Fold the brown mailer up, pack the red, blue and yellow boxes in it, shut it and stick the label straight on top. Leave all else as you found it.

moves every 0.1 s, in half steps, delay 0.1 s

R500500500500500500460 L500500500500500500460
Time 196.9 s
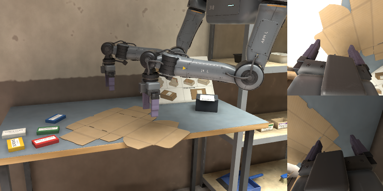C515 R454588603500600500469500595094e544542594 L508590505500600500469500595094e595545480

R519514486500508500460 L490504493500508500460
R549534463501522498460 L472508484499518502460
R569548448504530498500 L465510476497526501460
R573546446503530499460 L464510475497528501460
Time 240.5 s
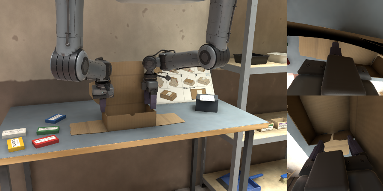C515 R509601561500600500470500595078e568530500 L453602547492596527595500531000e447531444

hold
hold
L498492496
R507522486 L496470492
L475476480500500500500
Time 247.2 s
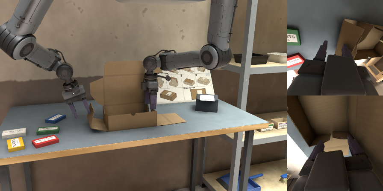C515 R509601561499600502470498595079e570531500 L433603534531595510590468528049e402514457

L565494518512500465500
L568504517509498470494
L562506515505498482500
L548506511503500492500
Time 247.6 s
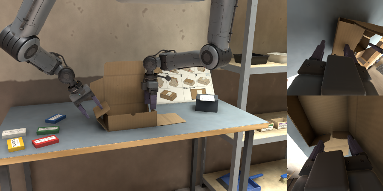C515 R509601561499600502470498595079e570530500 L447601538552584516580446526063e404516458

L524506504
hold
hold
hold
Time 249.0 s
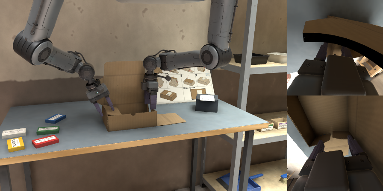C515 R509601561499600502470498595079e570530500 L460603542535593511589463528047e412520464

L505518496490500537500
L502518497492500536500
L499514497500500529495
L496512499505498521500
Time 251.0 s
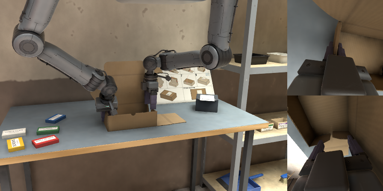C515 R509601561499600502470498595079e570530500 L456613546486587548596500530016e406514471

hold
hold
R501502496500500500500 L501500496500500500503
hold
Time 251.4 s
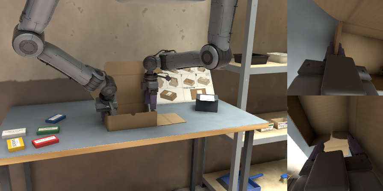C515 R510601561499600502470498595079e570530500 L456613546486587548595500530014e406514471

R499502497 L499502497
hold
hold
L500500500500500500497
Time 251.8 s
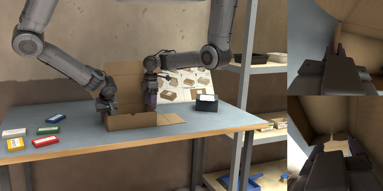C515 R509601561499600501470498595080e570531500 L456613546486587548595499530018e406514471

hold
L500502500500500500490
L497502501
R500502500500500500460 L493502503500500500492
R510490492500500500460 L492502502499500502493
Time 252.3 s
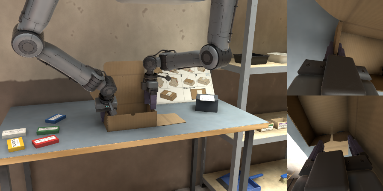C515 R509601561499600501470498595080e570530500 L455613546486587548595499530015e406514471

R523472484500500500460 L494502501499500502493
R535476488500512500500 L498502499500500500493
R541496504500528500500
R544508513501536498460
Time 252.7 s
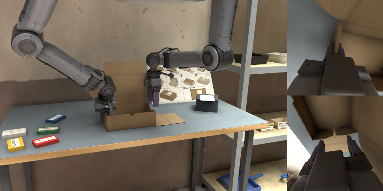C515 R514597558499600501474498596067e570531493 L454613546486587548596499530014e406514471

R543510515499538497460
R540510513499538497460
R540510513501538498500
R543510512501536498500
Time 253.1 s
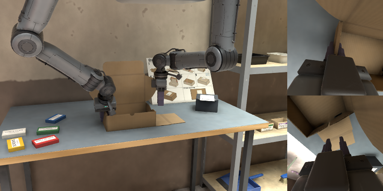C515 R523598562501600501502499600022e573531491 L454613546486587548596499529014e405514470

R544508513501536498500
R541508514501538498500
R543510512501538498500
R543510512501538498500
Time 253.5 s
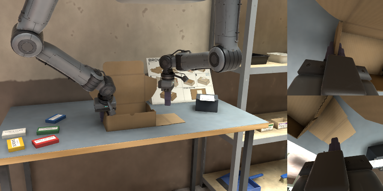C515 R533600564502600502531498595000e576531489 L454613546486587548596499529013e405514470

R541508514503538499500
R541508514503538499500
R543510512501536498500
R538516511501536498500
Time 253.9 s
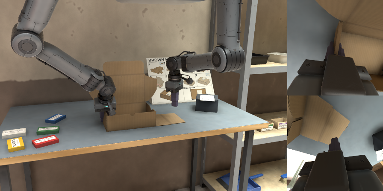C515 R542602567503600502557496582000e578531487 L454613546486587548596499529013e405514470

R535522512501538498500
R530530509503538499500
R522534507504536498500
R515540503502536497500
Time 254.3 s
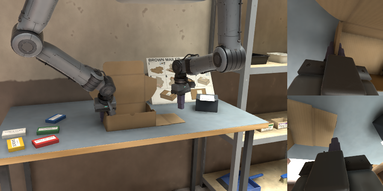C515 R550607570504600502578495562000e579531488 L454613546486587548596499529013e406514470

R511542505503536499500
R506540502503528499500
R503536502501518498500
R503524502
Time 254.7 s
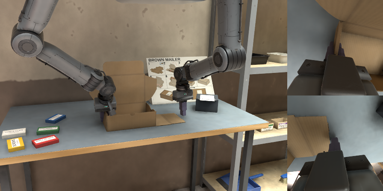C515 R553616570506600502591493540000e579531490 L454613546486587548596500530013e406514471

R502510501502502501500
hold
hold
L500510500500500500506
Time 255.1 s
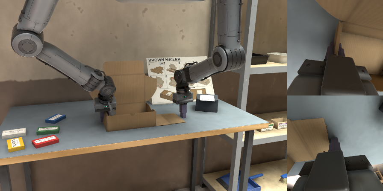C515 R553619571506600502593493536000e579531491 L454613546486587548596500530013e406514471

L501518498
L501526496
L501532496
L502530494
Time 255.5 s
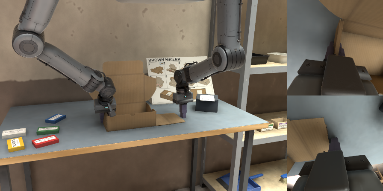C515 R553619571506600502593493536000e579531491 L454614546486587548595499530014e406514471

L500536493
L500536493
hold
hold
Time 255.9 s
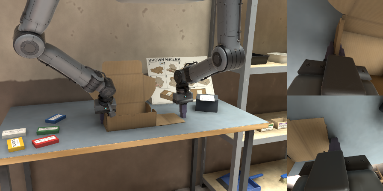C515 R553619571506600502593493536000e579531491 L454615546486588546595499530014e407515470

hold
hold
hold
hold
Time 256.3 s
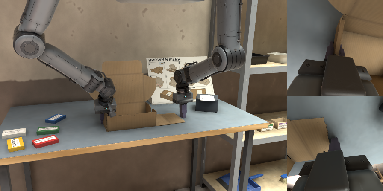C515 R553619571506600502593493536000e579531491 L454615546486588546595499530014e407515470

hold
hold
hold
hold
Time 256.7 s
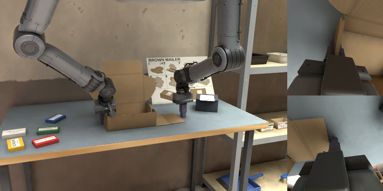C515 R553619571506600502593493536000e579531491 L454615546486588546595499530014e407515470

hold
hold
hold
hold
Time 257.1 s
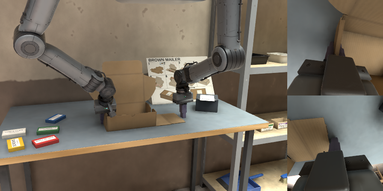C515 R553619571506600502593493536000e579531491 L454616545486588545595499530014e407515470

hold
hold
hold
hold
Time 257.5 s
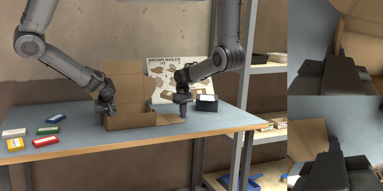C515 R553619571506600502593493536000e579531491 L454616545486588545595499530014e407515470

hold
hold
hold
hold
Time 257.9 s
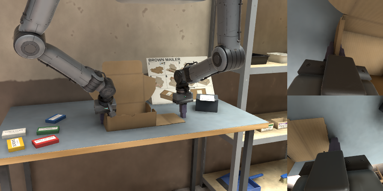C515 R553619571506600502593493536000e579531491 L454616545486588545595499530014e407515470

hold
hold
hold
hold
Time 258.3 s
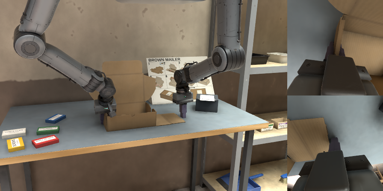C515 R553619571506600502593493536000e579531491 L454616545486588545595499530014e407515470

hold
hold
hold
hold
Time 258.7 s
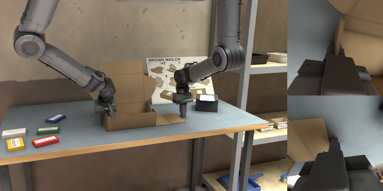C515 R553619571506600502593493536000e579531491 L454616545486588545595499530014e407515470

hold
L497528498
L496528499
hold
hold
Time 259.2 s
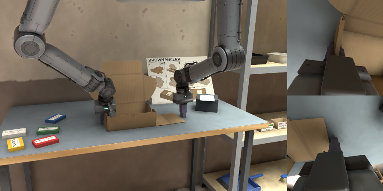C515 R553619571506600502593493536000e579531491 L454616545486588545595499530014e407515470

hold
hold
hold
hold
hold
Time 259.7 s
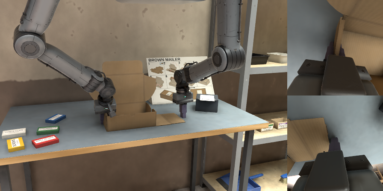C515 R553619571506600502593493536000e579531491 L454616545487588545595499530014e407515470

hold
L496530499
hold
hold
